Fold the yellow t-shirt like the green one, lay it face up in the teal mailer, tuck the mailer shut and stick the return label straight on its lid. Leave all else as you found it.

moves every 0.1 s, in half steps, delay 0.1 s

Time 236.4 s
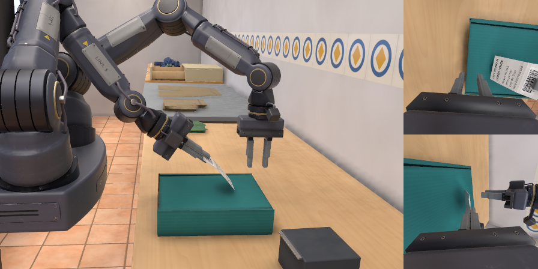C515 R507578490583556508556417506000e409485493 L539584496500600500400500491030e480489531

hold
hold
hold
R500506498
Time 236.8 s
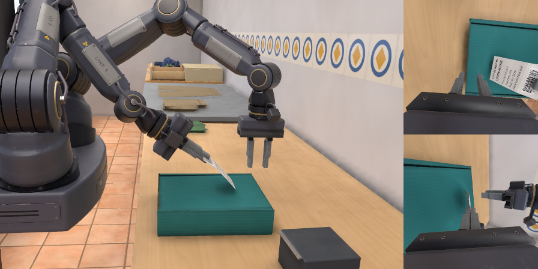C515 R507578490582556508556417506000e408486493 L539584496499600500400499491030e480489531

R502514499500502500500
R500518498
R499516498
R497514497
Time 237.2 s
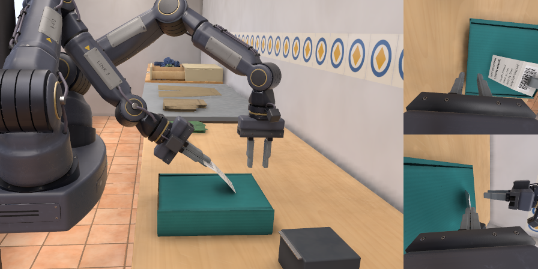C515 R507582490582556507556417505000e409488495 L539584496499600500400499491030e480489531

R492512498
R488510497e503504503
R486510497
R486510497
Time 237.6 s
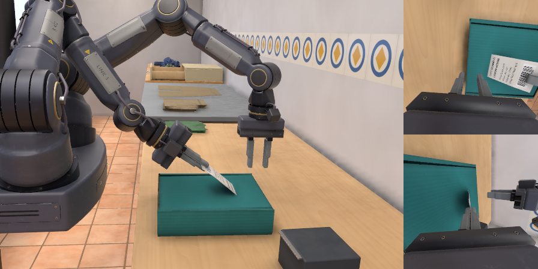C515 R506584490582556507556417505000e410490496 L539584496499600500400499491030e480489531

R486512499
R486512499
R488512499
R492512498
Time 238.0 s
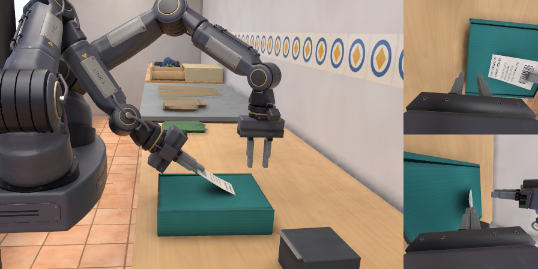C515 R503587490582556507556417505000e408492497 L539584496499600500400499491030e480489531

R492514498
R492516498
R492514498
hold
